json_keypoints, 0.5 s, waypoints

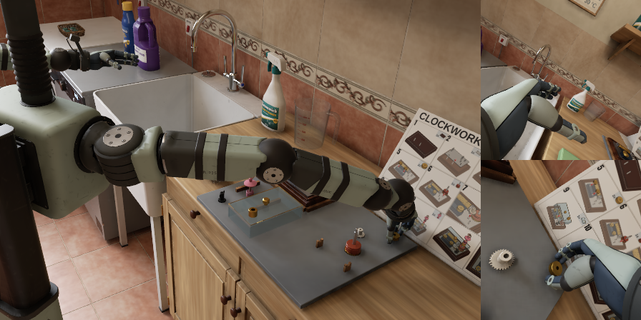R 467 -702 25, 0 0 -100, 98 -18 0, 34, tips 12 16 104, 20 63 105, 5 63 105, -8 34 55. L 534 200 271, 19 -97 -15, -98 -19 0, 81, tips 13 10 103, 18 -89 104, 3 -89 105, -11 -90 102. Base. Camera -514 -808 761, 75 42 -51, 50 -86 3
{"right": {"points": [467.0, -702.8, 145.3, 440.1, -697.4, 25.4, 493.3, -706.9, 25.2], "thumb": [12.2, 16.1, 104.5], "index": [20.1, 62.9, 105.0], "middle": [5.4, 62.7, 105.5], "ring": [-8.1, 33.6, 55.0]}, "left": {"points": [511.5, 316.8, 288.9, 484.7, 190.7, 271.2, 583.4, 209.9, 270.8], "thumb": [12.6, 10.3, 103.3], "index": [17.8, -89.0, 104.3], "middle": [3.3, -89.5, 105.3], "ring": [-10.6, -90.1, 102.1]}, "base": [0.0, 0.0, 0.000]}

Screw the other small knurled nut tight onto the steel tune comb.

{"right": {"points": [467.2, -702.9, 145.3, 448.1, -698.9, 25.3, 485.8, -705.6, 25.2], "thumb": [12.3, 24.1, 104.5], "index": [20.1, 55.5, 105.0], "middle": [5.4, 52.1, 105.5], "ring": [-8.1, 33.5, 54.4]}, "left": {"points": [511.7, 316.6, 288.8, 484.8, 190.5, 271.2, 583.6, 209.7, 270.6]}, "base": [0.1, -0.1, 0.000]}
